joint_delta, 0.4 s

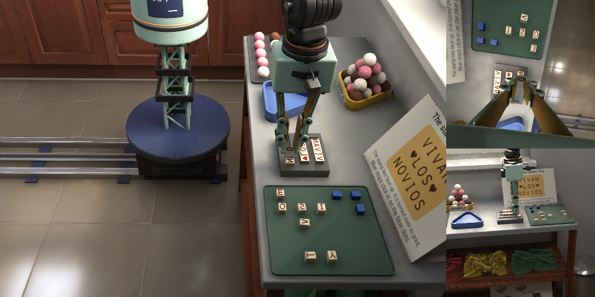R joints -24 57 89 -1 33 25, 833 358 80, 2 0 -100, 0 -100 0, 19. Torso joints 231. Base. Camera 1583 189 751, -73 1 -68, 0 100 1

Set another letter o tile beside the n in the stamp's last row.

R498504502508508496491 B500500500
